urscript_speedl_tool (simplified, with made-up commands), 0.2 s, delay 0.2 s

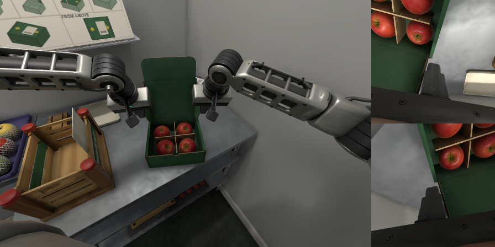R 64 330 388, -12 92 38, -99 -8 -11, 0. L -154 330 365, 3 92 40, -99 8 -11, 0. Base. Head 13 46. Camera 498, 0 72 70, 100 0 0

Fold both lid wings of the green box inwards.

right: speedl(in_tool([-0.040, 0.080, 0.064, -0.38, -0.02, 0.18]), a=5)
right: rq_move(247)
left: speedl(in_tool([-0.042, -0.076, 0.060, 0.39, 0.03, -0.19]), a=5)
left: rq_move(255)
set_base([0.000, 0.000, 0.00])
set_head([0.00, 0.00])
